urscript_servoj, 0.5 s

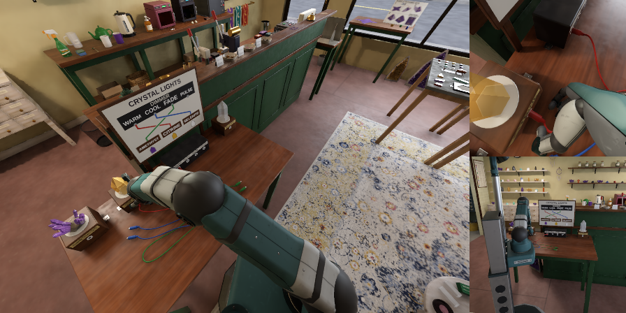R joints -77 53 79 30 117, 190 670 862, -41 62 -67, 66 -31 -69, 25, tips 17 19 109, 17 73 109, 7 44 67. Torso joints 626. Base. Camera 13 192 1577, 60 16 -78, 25 -97 0
servoj([-1.3447, 0.9308, 1.3777, 0.5163, 2.0432])
rq_move(190)
set_thumb([0.017, 0.019, 0.109])
set_index([0.017, 0.073, 0.109])
set_middle([0.007, 0.044, 0.067])
set_torso([0.626])
set_base([0.000, 0.000, 0.0000])

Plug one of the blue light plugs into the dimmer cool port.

servoj([-1.3673, 0.6843, 1.7442, 0.3396, 1.8399])
rq_move(143)
set_thumb([0.014, 0.008, 0.118])
set_index([0.016, 0.087, 0.119])
set_middle([0.007, 0.044, 0.074])
set_base([0.000, 0.000, 0.0001])
